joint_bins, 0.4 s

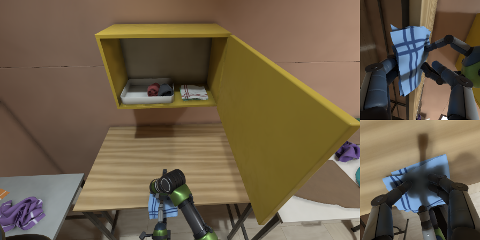R joints -41 13 97 21 -77 129, 467 138 799, 19 -5 -98, -2 -100 4, 31, tips 0 -25 145, 12 23 147, -12 24 146. L joints -51 -26 91 52 79 126, 412 136 788, 96 17 -22, 22 3 98, 49, tips 0 33 145, 12 -33 147, -12 -33 147. Torso joints 558. Base. Head 7 39. Camera 116 12 1576, 77 10 -63, 13 -99 0

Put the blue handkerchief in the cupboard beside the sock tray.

128 128 128 128 128 128 64 128 128 128 128 128 128 128 128 128 126 125 136 135 124 122 88 128 126 128 128 130 128 128 130 128 128 128 128 128 128 128
